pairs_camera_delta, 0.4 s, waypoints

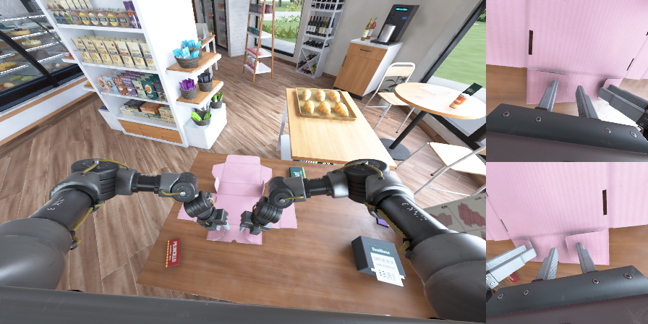R 16 289 694, -34 62 71, 94 29 20, 36. L -87 282 702, 33 66 67, 94 -17 -30, 36. Base. Camera 736, 0 -68 -73

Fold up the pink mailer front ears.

R: position x=+25 y=-30 z=-35 rotation rx=-0.3 ry=+2.8 rz=-2.6 grip=+1 | L: position x=-24 y=-33 z=-32 rotation rx=+0.2 ry=-2.7 rz=+2.4 | base forward=+0 left=+0 turn_left=+0.0
